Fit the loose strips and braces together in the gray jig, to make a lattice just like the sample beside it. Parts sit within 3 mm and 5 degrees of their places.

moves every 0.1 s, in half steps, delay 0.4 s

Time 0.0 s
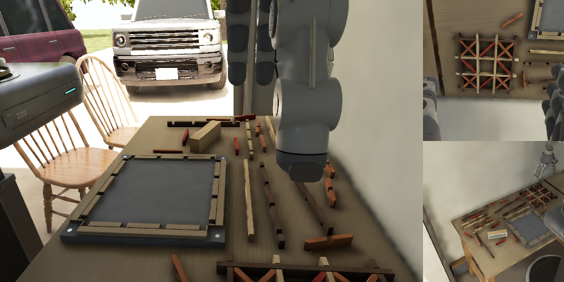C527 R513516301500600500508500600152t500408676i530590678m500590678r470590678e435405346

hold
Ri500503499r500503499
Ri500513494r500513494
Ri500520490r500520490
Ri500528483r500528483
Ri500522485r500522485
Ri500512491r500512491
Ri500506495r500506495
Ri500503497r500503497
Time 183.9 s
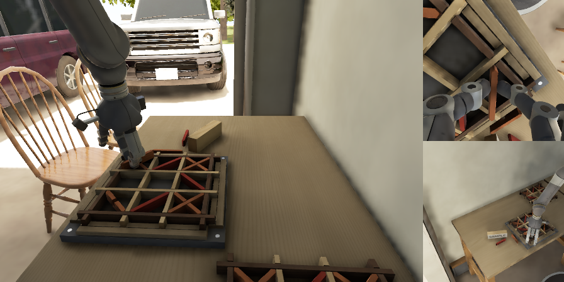C527 R445585397500599513435490575006t500484676i530614666m500513679r470608670e416430350

R502508502
R502508502t500502499m500497498
Rt500501500m500499500
R500502500t500498500m500501500
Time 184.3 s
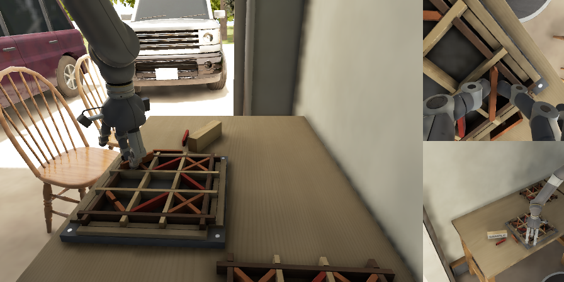C527 R445586397493599508436489576006t500484676i530614666m500513679r470608670e418432351

Rt500497500m500502500
Rt500496500m500503500
Rt500496500
Rt500496500m500502500
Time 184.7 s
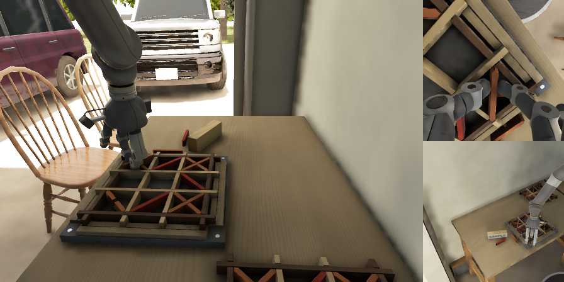C527 R446587397493599507436490576007t500484676i530614666m500515679r470608670e419433352

Rt500496501
Rt500495501
R500490498t500493501i500505496m500503500r500507495
R500472498t500492501i500507494m500502500r500511492
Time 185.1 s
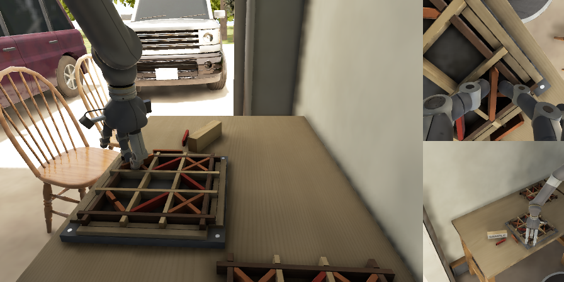C527 R446587398493599508436490576012t500482675i530614666m500517679r470608670e420433352

R509458514500492498500t500494501i500509493r500513490
R527452550497478497500t500499500i500508493r500510492
R544464581495466495500t500502500i500508493e516504537
R554484599492460493500t500503500i500505496r500504497
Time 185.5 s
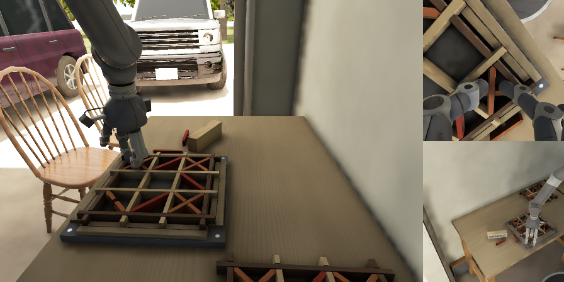C527 R446586398493599507436490576017t500479676i530615665m500519679r470611668e419433352

R557498604494456493500i500505496
R555500607496454493500r500501499
R555500607496456491500
R557498606498456488500
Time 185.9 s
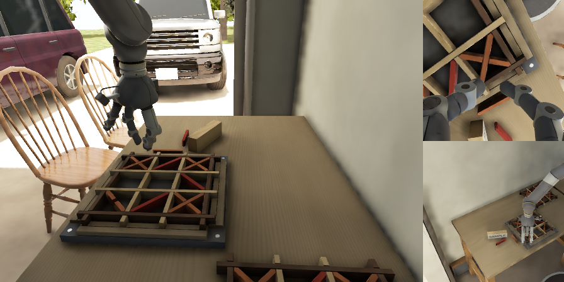C527 R453577410495600504422494562020t500476676i530621661m500519679r470623659e418430356

R551508597498458488500i500502498
R544524585498464490500
R533532560501474494500
R518534527501488496500e518534517
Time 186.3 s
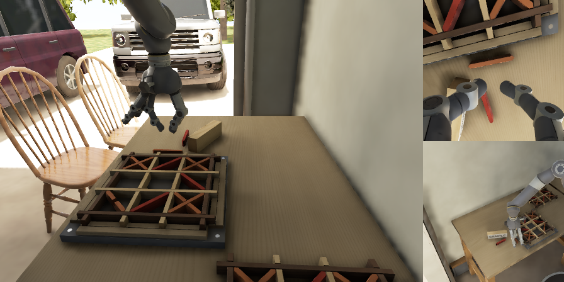C527 R464577431500600500407500536018t500478676i530623658m500519679r470624658e427439371

R505526505i500503497
R500510498502500498500
hold
hold
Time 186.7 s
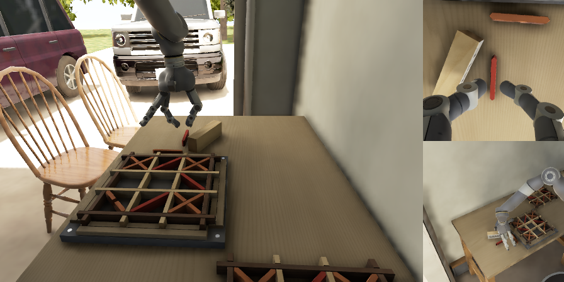C527 R474582450506600499400506508018t500478676i530623659m500519679r470624657e433448384

hold
R500500500
R498502502t500501500m500499500
R500514510
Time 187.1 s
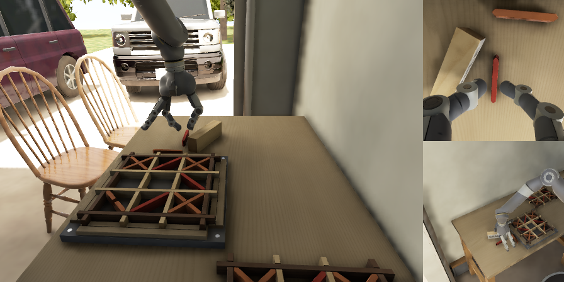C527 R475585450507600499401507507018t500478676i530622659m500519679r470624657e435451385

R501526516
R502536512
R501540506
R500530500
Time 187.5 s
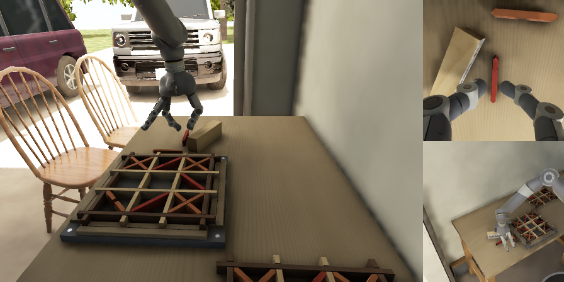C527 R474585450507600499401507508018t500478676i530622659m500519679r470624657e435451385

R500518500t500505500i500502498m500494500
R500508500t500506500
Rm500493500
R500500500t500506499i500503497m500493499
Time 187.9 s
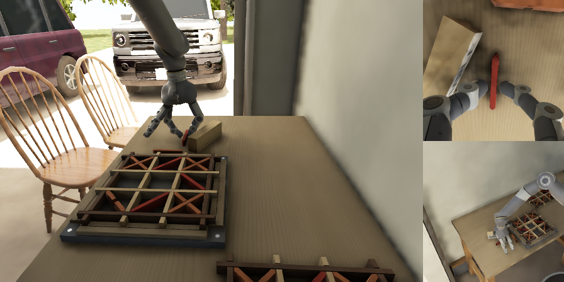C527 R475593453507600499401507508016t500479676i530622659m500519679r470624657e437456389

Rt500502499i500503498m500495498r500499501
Rt500503498i500499500m500493496r500494505
Ri500497502r500493506
R500498500i500493506m500494497r500492506
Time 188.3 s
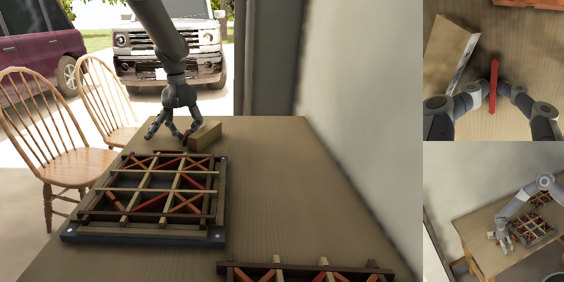C527 R475595453507600499401507508007t500483676i530621660m500514679r470624657e437458389

R500480500i500493506r500492506
R500458498500502500500i500492506r500493505
R495428487502512500500i500498502r500493505
R488412472502526502500i500499501
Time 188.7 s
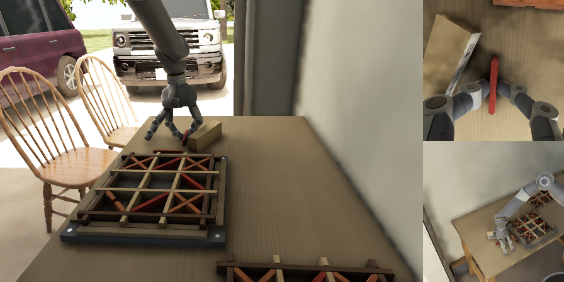C527 R475595453507600499401507508006t500484676i530620661m500513678r470619662e437458389

R481436451500546502500i500498501e469442462
R473474432502564502500i500500499r500498501
R471496422502572500500
R471500420502574500500i500498501
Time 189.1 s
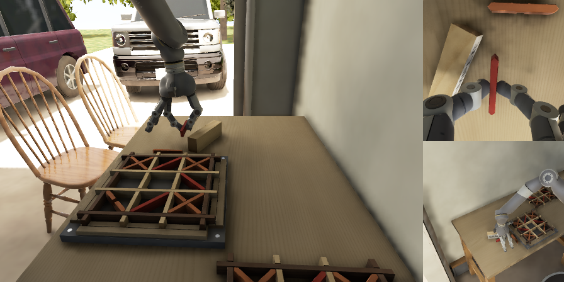C527 R474583451507600500401507514006t500484676i530613666m500513678r470611668e434451387

R469500423502574500500i500495503
R472500424500572500500
R472500424500572500500
R469500423502572500500
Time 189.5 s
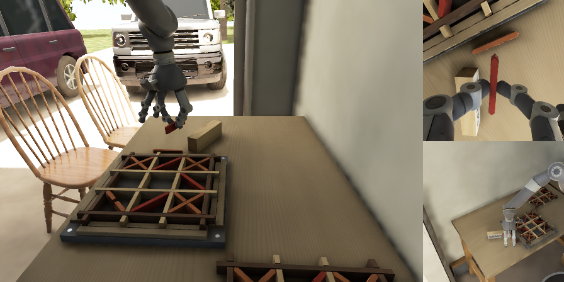C527 R468577436507600498420507559006t500484676i530613666m500513678r470608669e427439379

R469500423500572498500
R471500422500572498500e472474485
R472500424500572498500
R471500422500572498500
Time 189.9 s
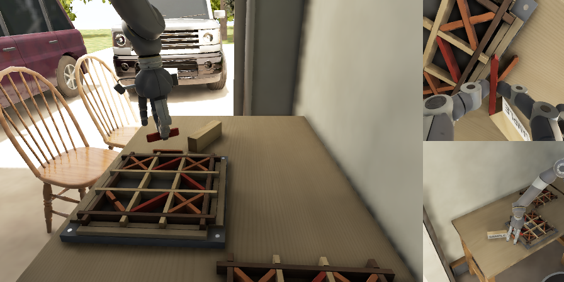C527 R462577419506600496465506593006t500484676i530608669m500513678r470608669e420430376

R472500424500572498500
R472500424498572498500
R473506430498568498500
R477516439498558500500
